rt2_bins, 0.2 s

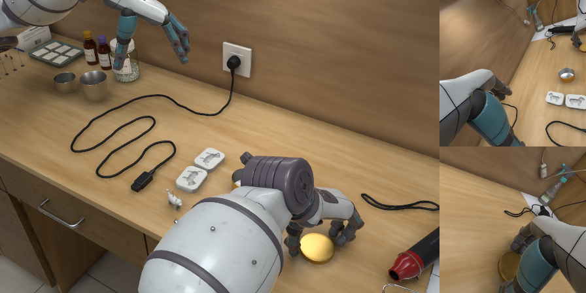R 946 -107 23, 0 1 -100, 99 15 1, 72, tips 22 12 153, 30 104 155, 6 105 155. L 702 302 223, 0 0 -100, -100 0 0, 119, tips 22 14 152, 30 -130 154, 6 -130 154. Camera 649 -553 691, 18 74 -65, 97 -24 0

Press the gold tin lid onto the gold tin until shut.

0 128 128 125 128 128 128 105 128 127 128 128 128 128 128 127 128 128 128 128 128 128 128 0 128 128 128 128 128 128 128 128 128
